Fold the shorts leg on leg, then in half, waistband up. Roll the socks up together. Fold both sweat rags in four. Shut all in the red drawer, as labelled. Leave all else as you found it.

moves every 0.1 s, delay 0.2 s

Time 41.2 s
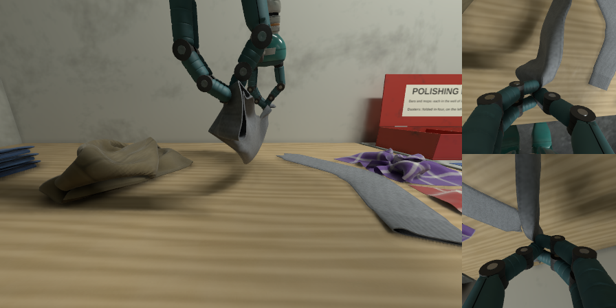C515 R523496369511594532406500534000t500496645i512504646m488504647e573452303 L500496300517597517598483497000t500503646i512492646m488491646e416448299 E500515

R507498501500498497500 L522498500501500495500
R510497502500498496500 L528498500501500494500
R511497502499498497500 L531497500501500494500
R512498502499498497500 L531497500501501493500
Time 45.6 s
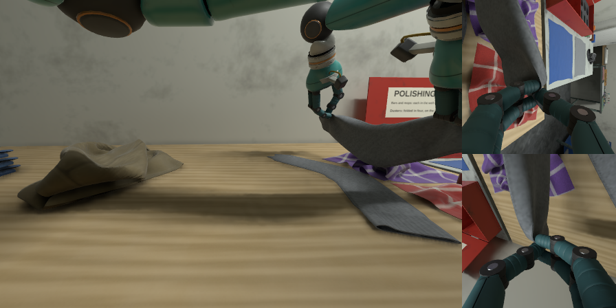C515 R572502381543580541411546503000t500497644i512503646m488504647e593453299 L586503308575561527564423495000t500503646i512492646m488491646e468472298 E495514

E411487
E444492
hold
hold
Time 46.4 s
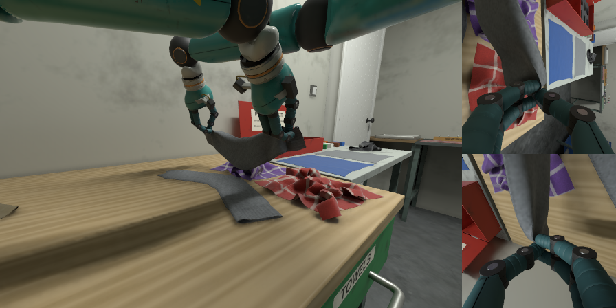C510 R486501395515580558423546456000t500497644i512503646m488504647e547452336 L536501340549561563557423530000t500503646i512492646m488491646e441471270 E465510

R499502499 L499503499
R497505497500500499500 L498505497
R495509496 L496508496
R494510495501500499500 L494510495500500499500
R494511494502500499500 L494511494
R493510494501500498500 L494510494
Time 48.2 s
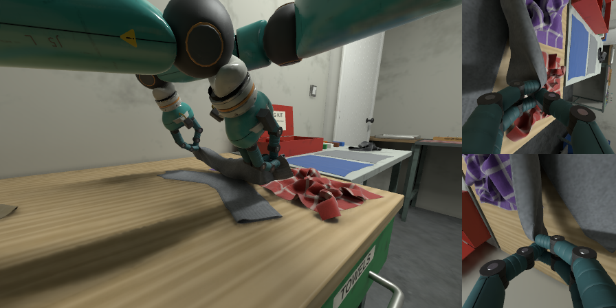C510 R475515385527578556429556457000t500497644i512503646m488504647e530460334 L526515330550563559555424535000t500503646i512492646m488491646e428480265 E465510

R492509492499499498500 L492509493498499500500
R493509493499499498500 L492508493498499500500
R492509493499499498500 L493508493497499500500
R492509493499500498500 L493509493497499500500
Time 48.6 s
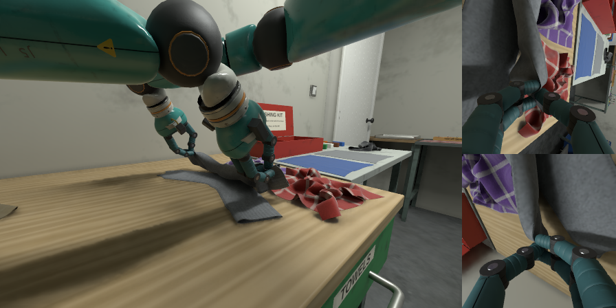C510 R471519382530578555431558456000t500497644i512503646m488505647e526462333 L522520327550565557554425538000t500503646i512492646m488491646e425482263 E465510

R492508493499500498500 L493509493498499500500
R493508493499499498500e490501496 L492508493498499500500
R493509492499499498500 L492508493497499500500
R492508493 L493509493
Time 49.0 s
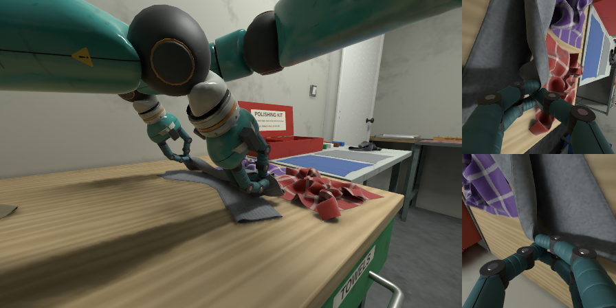C510 R468523379532578554433559455000t500497644i512503646m488505647e521465331 L519523324549567555554427541000t500503646i512492646m488491646e422484262 E465510

R492509493499499498500 L493509493498499500500e493501495
R493509493 L492509493497499500500
R494507494499500498500 L494506495
R496505496 L497505496499500500500
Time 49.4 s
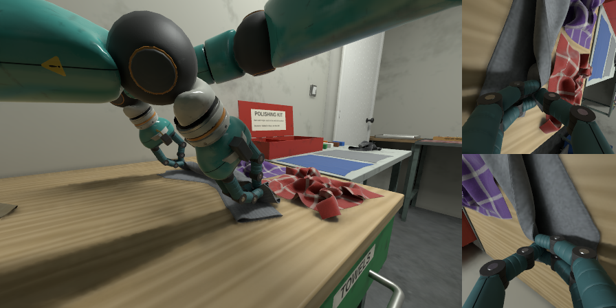C510 R464527375533578553436560453000t500497644i512503646m488505647e515466329 L515527321548569554553428545000t500503646i512492646m488491646e418485259 E465510

R498502498 L498502498
hold
hold
hold
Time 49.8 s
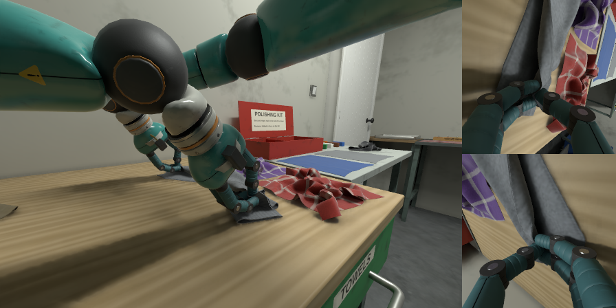C510 R463529374535578553436561453000t500497644i512503646m488505647e514468327 L514529319548570553553429546000t500503646i512492646m488491646e417486258 E465510

hold
R497501498498499500500 L498500498498500501500
R494501497497499500500 L495501495497500502500
R493500496497499500500 L494500494497500502500
R493500496497499500500 L494500495498499502500
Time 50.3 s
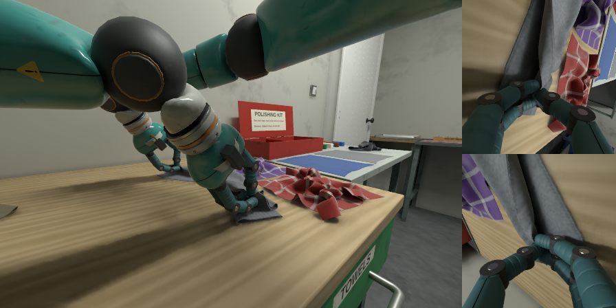C510 R462529373534579552437560451000t500497644i512503646m488505647e513468327 L513529318547572551554430548000t500503646i512492646m488491646e417486258 E465510

R496500498498500500500 L497500497
L499500498499500501500
L500500500
hold
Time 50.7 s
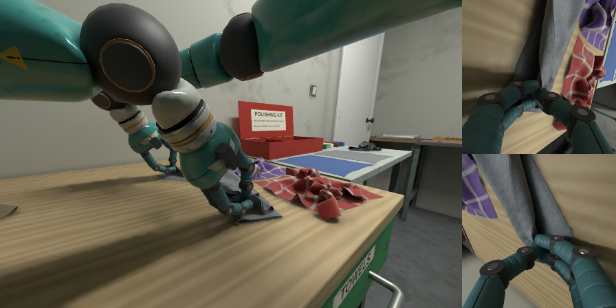C510 R460529372534580549437558449000t500497644i512503645m488505647e511468326 L511530316545574550555433550000t500503646i512492646m488491646e416484258 E465510

hold
Rt500527481i500479488m500474485 Lt500469478i500524487
Rt500518488i500487492m500483490 Lt500479485i500516491m500516491
Rt500499497i500503498m500500496 Lt500500496i500501498m500502498
Rt500484501i500515501m500513499 Lt500515499i500490500m500492500
Rt500482502i500517502m500515500 Lt500518500i500487501m500489501
Rt500483503i500515502m500515501 Lt500518501i500487501m500488501
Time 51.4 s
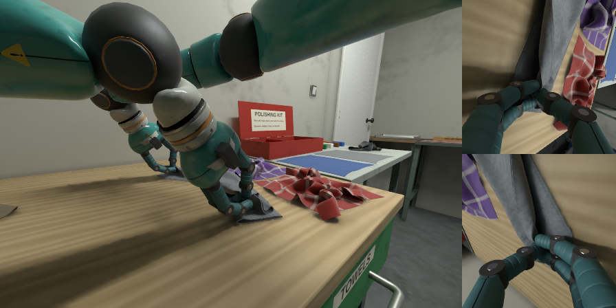C510 R460529372534580549437558449000t500497643i512503645m488505647e511468326 L511529317545574549555433550000t500504645i512493646m488491645e416484258 E465510

Rt500493501i500506501m500507501 Lt500508501i500494501m500494501
Rt500499500m500501500 Lt500501500i500499500m500499500
Ri500499500m500499500 Lt500498500
Li500501500m500501500
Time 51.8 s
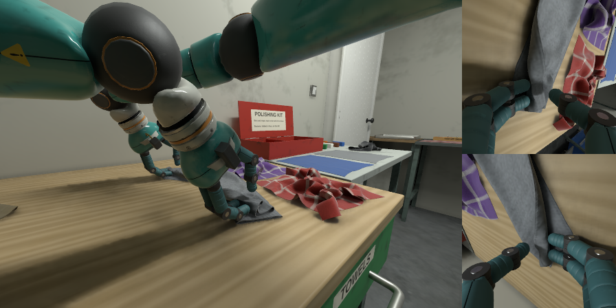C510 R460529372534580549437558449024t500479646i512520647m488520646e511468326 L511529317545574549555433550025t500522645i512480646m488480646e416484258 E465510

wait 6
R497500498499500501500 L499499499499500501500
R495499496498500502500 L497498498498500502500
R493496495497500503500 L493496497497500503500
R491494494497499503500 L491495495496500504500
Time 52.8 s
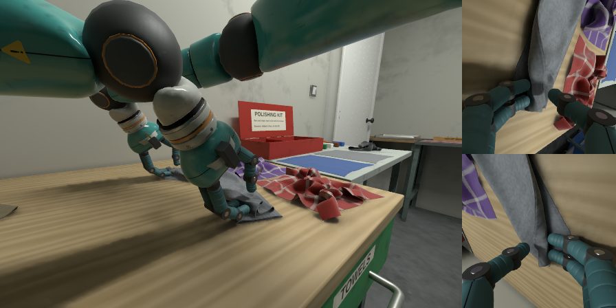C510 R459529371533581548436557448022t500480645i512519647m488519646e511468326 L511529316544575549556434551022t500520645i512481647m488481646e416484258 E465510

R490492494497499504500 L489493494496500505500
R491491494496500504500 L488492493496500505500
R494489493496501505500 L487489492495500505500
R495487491496502507500 L486488492495501506500
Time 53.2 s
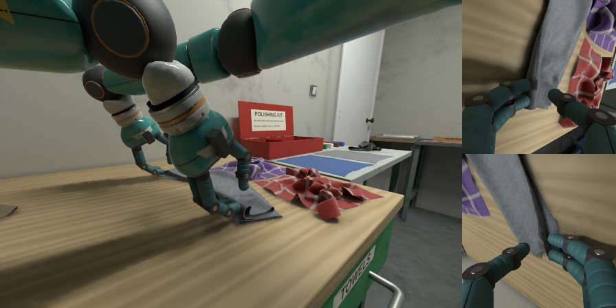C510 R455527369528585545434551445022t500480645i512519647m488519646e510467325 L507527314539580545560441554022t500520645i512481647m488481646e415479259 E465510

R498483489495503507500 L484486491495502507500
R500480487495503507500 L483484490495502507500e495475497
R501477484495503507500 L481481489495501507500
R504473482495503507500 L480479488495501507500
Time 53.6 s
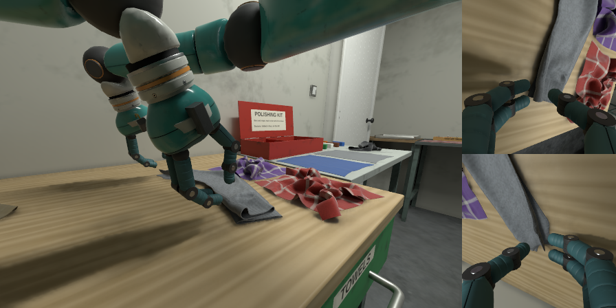C510 R453520364521590538428541444022t500480645i512519647m488519646e513464327 L500521310532587538566451557022t500520645i512481647m488481646e413471258 E465510

R506470480495503506500 L479476488494501507500
R508468479495503506500e520482506 L478475487494502507500
R509465477495503507500e519479505 L476473486495502507500
R511464476495503507500 L475472485495501506500
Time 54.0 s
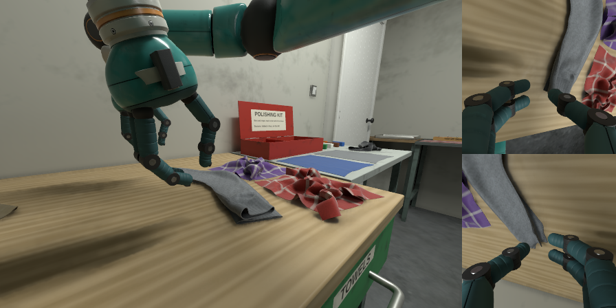C510 R455508356513594531422529445022t500480645i512519647m488519646e520458330 L491512305524592530572462559022t500520645i512481647m488481646e410461255 E465510

R509467480496502505500 L479475488496501505500
R508478486497502503500 L485484491496501504500
R504488493 L492491496
hold
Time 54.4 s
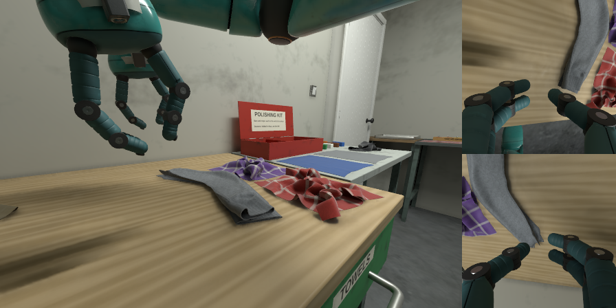C509 R455497350505597525418518447022t500480645i512519647m488519646e524453336 L477504303516596524576472559022t500520645i512481647m488481646e401455254 E465510

hold
hold
R500497500 L500497500500500501500
R500488499e498502499 L500490500501500501500e502496500
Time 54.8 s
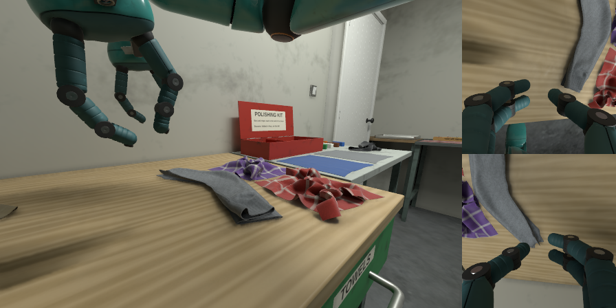C510 R460492345505597524417517447022t500480645i512519647m488519646e530449332 L479500298515596523576474559022t500520645i512481647m488481646e405450249 E465510

R500478499501500501500e497499497 L501480500e503491498
R500471499e498490494 L501473500501500500500e504483495
R501469499501500501500e497485492 L500470499501500501500e505479493
R500473499e498484490 L500473499e505479492
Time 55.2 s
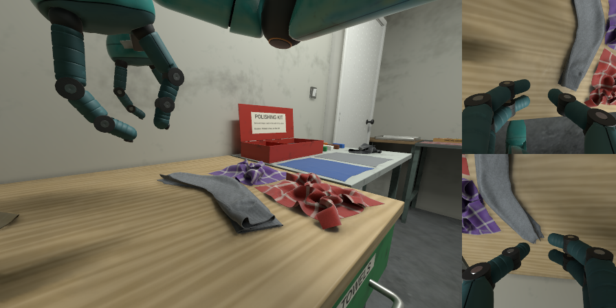C510 R456493341504597525417517447022t500480645i512519647m488519646e526457327 L476501294514596524576474559022t500520645i512481647m488481646e402456245 E465510

R500476500e498482489 L500477500e506478490
R500481500e499484487 L500481500e506479489
R500483500e498485485 L500482500e507480488
R500487500e497487483 L500485500e508483487
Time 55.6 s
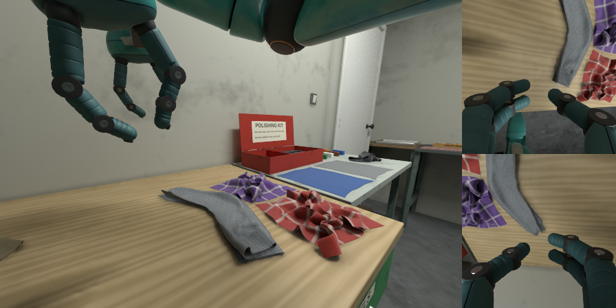C510 R457489343503597526417517446022t500480645i512519647m488519646e526458326 L477498296513596525576474559022t500520645i512481647m488481646e406455243 E465510

R499496501499500499500e496492480 L499493500499500499500e509488486
R498507502498500499500e494503486 L499503501498500498500e505498491
R499509502 Le502504498
R500508501499500499500
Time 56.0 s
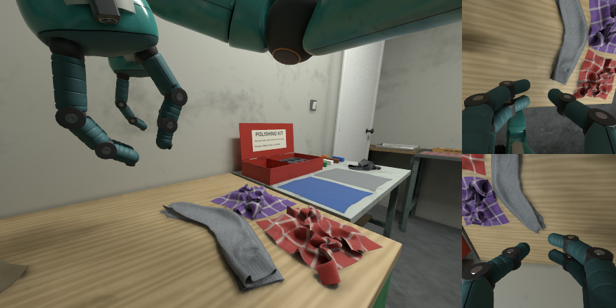C510 R456496344504597525417517447022t500480645i512519647m488519646e523464319 L476504297514596524576474559022t500520645i512481647m488481646e409459239 E465510

hold
hold
hold
B500504500
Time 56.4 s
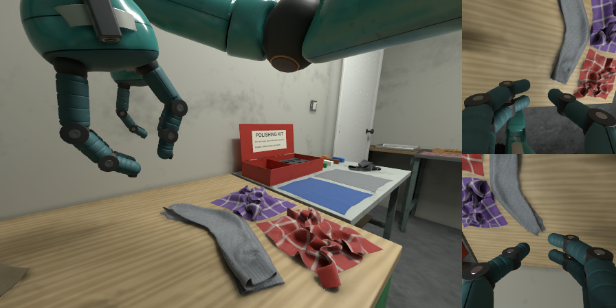C510 R456500344505597523417517447022t500480645i512519647m488519646e523467318 L476507297515596523576474560022t500520645i512481647m488481646e409461238 E465510

B500511500
B500518500
L497499498 B500524500
B500529500
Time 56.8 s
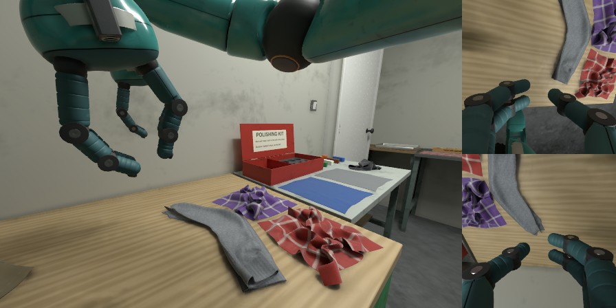C510 R455500344504597523417517447022t500480645i512519647m488519646e522467318 L475507297515596523576474560022t500520645i512481647m488481646e408461238 E465510

B500532500
B500533499
B500531499
B500528500
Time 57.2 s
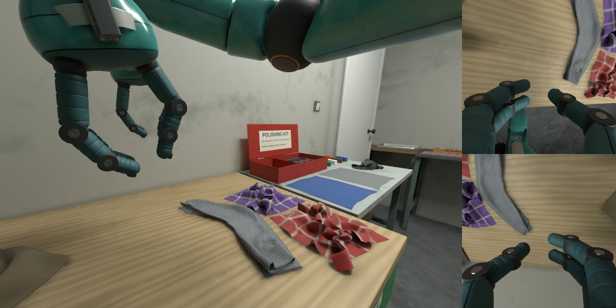C510 R455501342504597524418517446022t500480645i512519647m488519646e524468317 L476508295515596523575474560022t500520645i512481647m488481646e411463236 E465510

B500524500
B500518500
B500511500
hold
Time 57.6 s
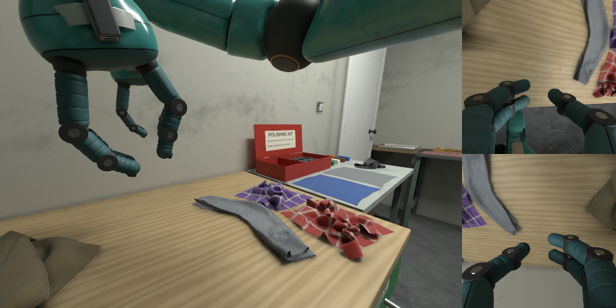C510 R459501342505597524417517447022t500480645i512519647m488519646e527468316 L479508295515596523576474559022t500520645i512481647m488481646e413462236 E465510

hold
L502500501
hold
hold
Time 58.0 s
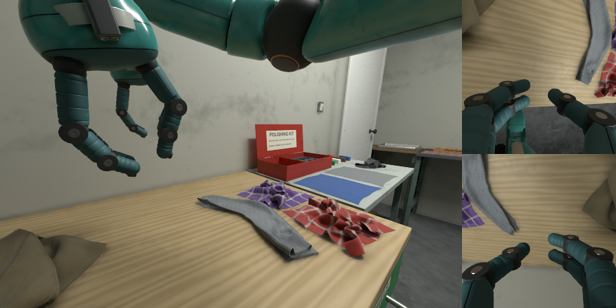C510 R459499344505597524417517447022t500480645i512519647m488519646e525466318 L479506297515596523576474559022t500520645i512481647m488481646e412460238 E465510

hold
hold
Rt500499500i500501500m500501500 L499500500t500501500i500499500m500499500
R501501498499498500500t500490500i500509500m500509500 L493500501500500501500t500510500i500490500m500490500
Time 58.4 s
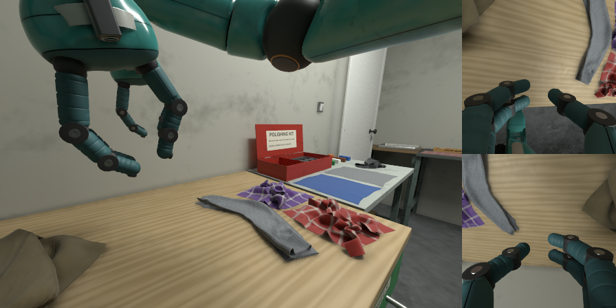C510 R459498344505597524417517447022t500480645i512519647m488519646e525466318 L479506297515596523576474560022t500520645i512481647m488481646e412460238 E465510

R501503496499496500500t500482500i500518500m500518500e505498502 L486500501501500502500t500518500i500482500m500482500
R502505494498493500500t500476500i500524500m500524500e508496504 L478501502502500504500t500525500i500475500m500475500
R503506492497491499500t500474500i500527500m500527500e510494504 L472501503502500505500t500527500i500473500m500473500
R504508491497490499500t500475500i500528500m500528500e510495504 L469501503501500505500t500524500i500472500m500472500
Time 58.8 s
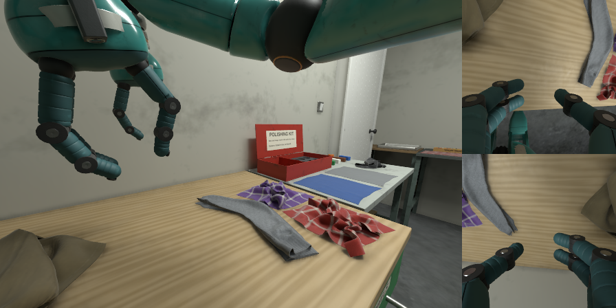C510 R459499343504597523419516443045t500468646i512530647m488530647e526466318 L474506298513596524577475559045t500532645i512469647m488470647e410460236 E465510

R504506491497491499500t500472499i500528499m500528499e510494504 L469500503502500505500t500528500i500477500m500472500
R504506491497491500500t500477500i500523499m500523499e510494503 L469501503502500506500t500522500i500482500m500477499
R503508491497490500500e508499503 L469502502502500506500t500516499i500486499
R503506492497490500500 L469499503502500506500t500506499i500491499
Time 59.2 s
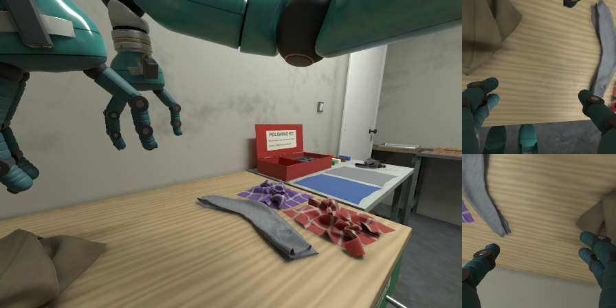C510 R460503339502598519429515431111t500435646i512564647m488564647e531463320 L461507299506596527578479559112t500565646i512438647m488435647e406460231 E465510

R503509491496491499500 L469502503501500505500m500499500
R503507491497491499500 L468501504502500505500
R504506492497490499500 L468500503502500506500
R504507492497490499500 L469501502502500506500
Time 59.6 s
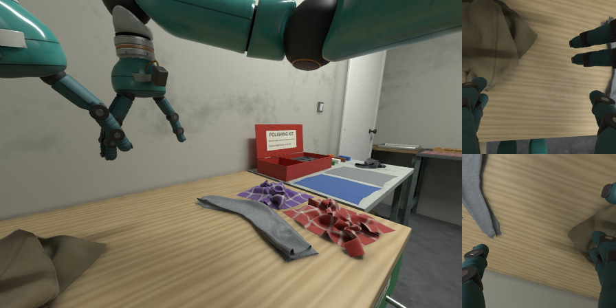C510 R462506335500599514440512421126t500425646i512574647m488574646e534464321 L447507301498596529580484558126t500575645i512426646m488426646e402459226 E465510

R504507491497491499500 L469501503502500506500
R503508489497490499500 L468500504502499505500
R503507491497490500500 L468500504502499505500
R503507492497490500500 L469501503502500505500
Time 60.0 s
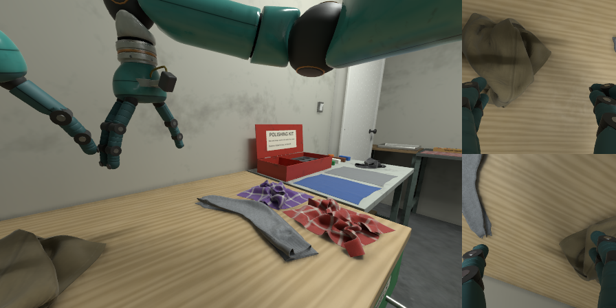C510 R463509331500599510452509413126t500425646i512573647m488573646e536467322 L433508302490594532581489557126t500575645i512426646m488426646e398459221 E465510

R504507492497490499500 L469501503502500506500
R503507491497491499500 L469501503502500506500
R503507491497491499500 L469501503502500505500
R503507491497490500500 L469501503502500505500
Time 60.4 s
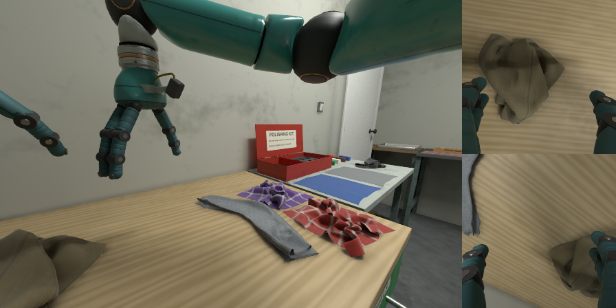C510 R465512327499600506466505406126t500425646i512574647m488574646e538469323 L419508303482592535582494557126t500575645i512426646m488426646e395460217 E465510

R503507492497491500500 L470501503502500505500
R503506494497493499500 L475501502502500505500
R502504495498495499500 L483501501
R501502497499497500500 L491500501501500502500
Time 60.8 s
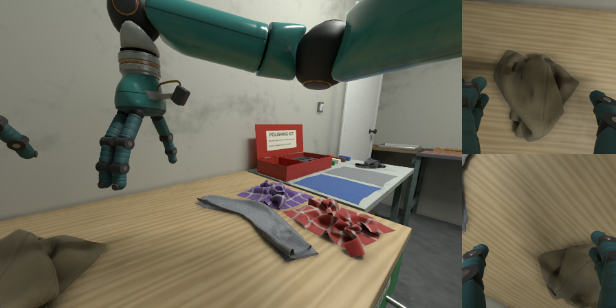C510 R466515323499600501479501402126t500425646i512574647m488574646e539471323 L406509305476589538582499557126t500575645i512426646m488426646e393460213 E465510

hold
hold
hold
hold
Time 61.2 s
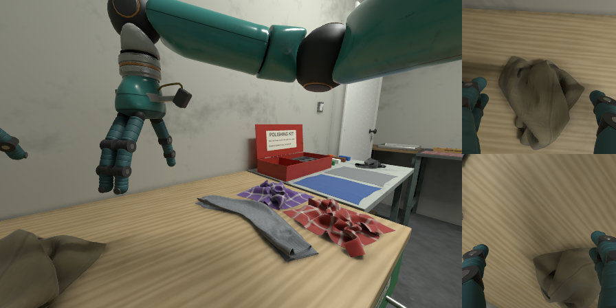C510 R466516322500600500482500402126t500425646i512574647m488574646e540472323 L402509305473588539582500557126t500575645i512426646m488426646e393461212 E465510

E507504
L500500500 E530515
E563532
E597548
E620560
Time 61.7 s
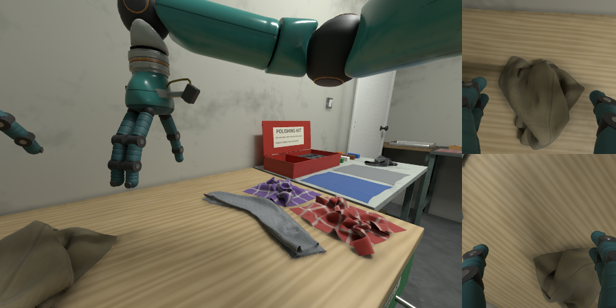C511 R467518323500600500478500402126t500425646i512574647m488574646e540474321 L402511309475588540585500553126t500575645i512426646m488426646e389463216 E471513

E630565
E624562
E602551
E567534
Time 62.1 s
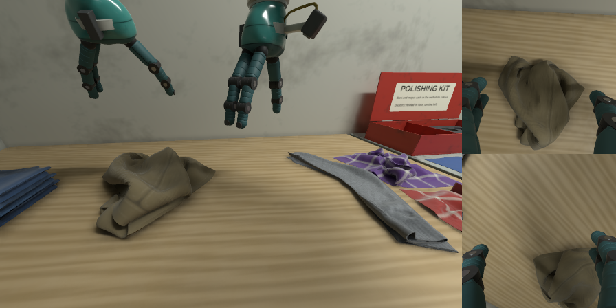C524 R510513328500600500438500422126t500425646i512574647m488574646e575469294 L445506343495588547599500511126t500575645i512426646m488426646e393458265 E498526

hold
hold
hold
hold
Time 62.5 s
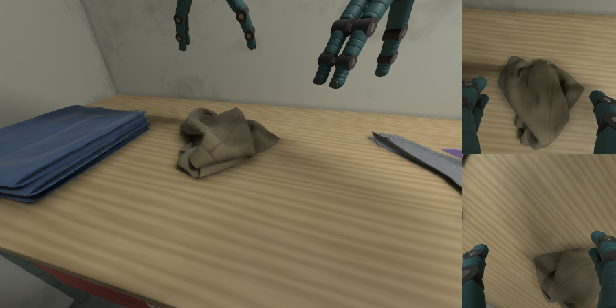C534 R548509316500600500414500448126t500425646i512574647m488574646e597465262 L493502353512588546597500475126t500575645i512426646m488426646e417454299 E515535

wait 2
L496502497499501500500t500498500i500502500m500502500
L492504493498502501500t500489500i500511500m500511500
L487507490496504502500t500487500i500513500m500512500
L485509488495505502500t500489500i500512500m500511500
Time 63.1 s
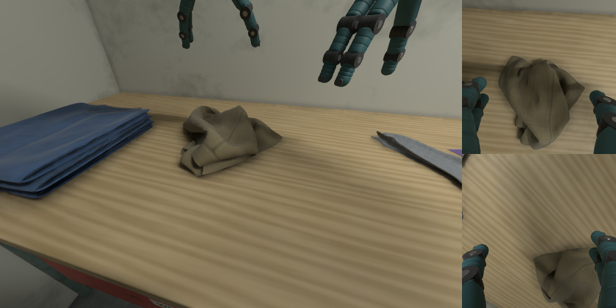C535 R550509317500600500413500451126t500425646i512574647m488574646e597465261 L495502354513588545596500472126t500575645i512427646m488427647e417454303 E515535

L484511488495505502500t500492500i500512500m500511500
L484512487495505503500t500494500i500512500m500512500
L485512488495505503500t500495500i500512500m500511500
L486513489494505502500t500495500i500512500m500511500
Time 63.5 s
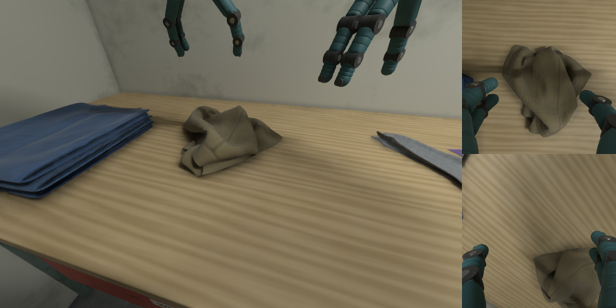C535 R550509317500600500413500451126t500425646i512574647m488574646e597465261 L489506349513591538594501466102t500561646i512442647m488441647e411454301 E515535

L487514489494506502500t500493500i500512500m500512500
L487513490495506502500t500492500i500512500m500512500
L489514491495505503500t500491500i500512500m500512500
L490514492495505503500t500491500i500512500m500512500
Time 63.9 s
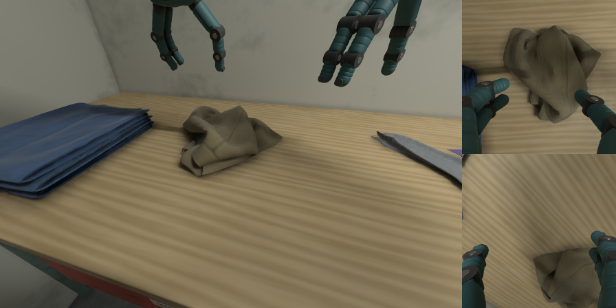C534 R550509317500600500413500451126t500425646i512574647m488574646e597465261 L482511344512595530591501458081t500554646i512457647m488455647e405456299 E515535

L492515493495506502500t500491500i500512500m500512500
L492516493495506502500t500491500i500505500m500505500
L493516494494505502500t500489500i500505500m500506500
L495516495494505503500t500488500i500502500
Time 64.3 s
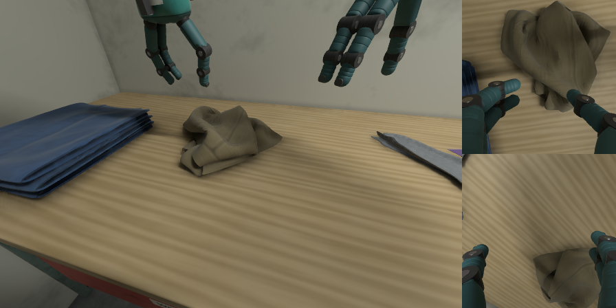C535 R550509317500600500413500451126t500425646i512574647m488574646e597465261 L478517340511597522587501451056t500543646i512470647m488469647e402458298 E515535

L497516496495505503500t500492500i500501500m500501500
L498516496495505502500t500492498i500507498m500508498
L498517496496504503500t500496500i500501500m500501500
L498518497496503503500t500492498i500505499m500506499
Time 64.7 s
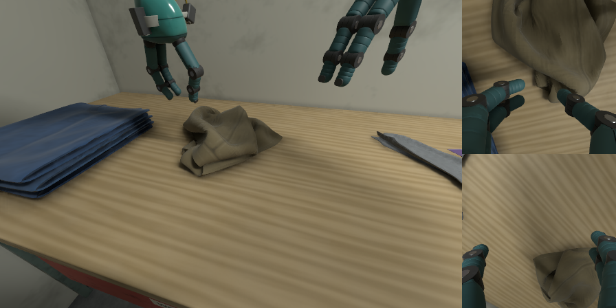C534 R550509317500600500413500451126t500425646i512574647m488574646e597465261 L475525338509599513583500444040t500531646i512474647m488474647e403461298 E515535

L499519498496503503500t500486496i500509498m500509498e507505504
L499520498496503503500t500500501i500498500m500498500
L499520498496503503500t500504502i500495501
L500520498496503503500
